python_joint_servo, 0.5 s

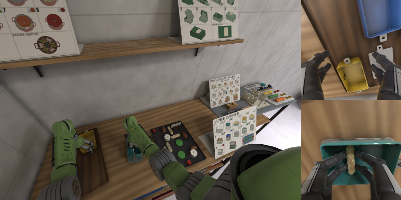R joints -17 17 32 40 145 108 -9, 566 -51 882, 0 0 -100, -99 15 0, 15, tips 18 -16 146, 18 15 146, -18 15 146, -18 -16 146. L joints 10 17 39 42 138 122 29, 592 287 950, 0 0 -100, 16 99 0, 106, tips 18 62 147, 18 -61 147, -18 -61 147, -18 61 147. Torso joints 832. Base. Camera 116 -26 1689, 72 -25 -65, -32 -95 0
right.servo_j([-0.294, 0.297, 0.567, 0.691, 2.536, 1.887, -0.162])
right.gripper.move(0.015)
right.move_thumb(0.018, -0.016, 0.146)
right.move_index(0.018, 0.015, 0.146)
right.move_middle(-0.018, 0.015, 0.146)
right.move_ring(-0.018, -0.016, 0.146)
left.servo_j([0.173, 0.297, 0.683, 0.740, 2.408, 2.130, 0.507])
left.gripper.move(0.106)
left.move_thumb(0.018, 0.062, 0.147)
left.move_index(0.018, -0.061, 0.147)
left.move_middle(-0.018, -0.061, 0.147)
left.move_ring(-0.018, 0.061, 0.147)
torso.move(0.832)
base.move(0.000, 0.000, 0.000)

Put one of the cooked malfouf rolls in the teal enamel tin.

right.servo_j([-0.295, 0.294, 0.568, 0.694, 2.537, 1.885, -0.160])
right.gripper.move(0.021)
right.move_thumb(0.018, -0.019, 0.146)
right.move_index(0.018, 0.019, 0.146)
right.move_middle(-0.018, 0.018, 0.146)
right.move_ring(-0.018, -0.019, 0.146)
